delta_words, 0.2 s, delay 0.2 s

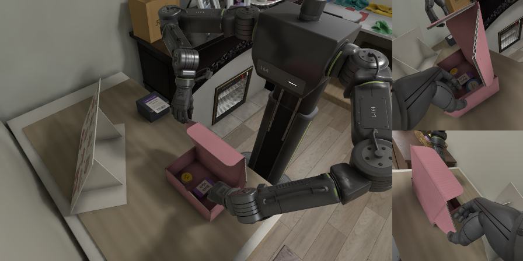R -15 600 627, 19 98 11, -36 17 -92, 31, tips 13 18 104, 18 61 105, 3 61 105, -10 61 102, -23 63 92. L 105 710 362, 16 98 14, 68 0 -73, 22, tips 12 -22 105, 18 -57 106, 3 -57 105, -11 -58 102, -23 -60 92. Base. Camera 824, 1 73 68, 100 -2 0

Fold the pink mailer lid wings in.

R left 4 down 31 away 2 close 11t501512498i500494499m500496499r500497500l500497500 L left 1 down 65 away 3 ccw 1 open 1t500500500i500500500m500500500r500500500l500500500 B500500500
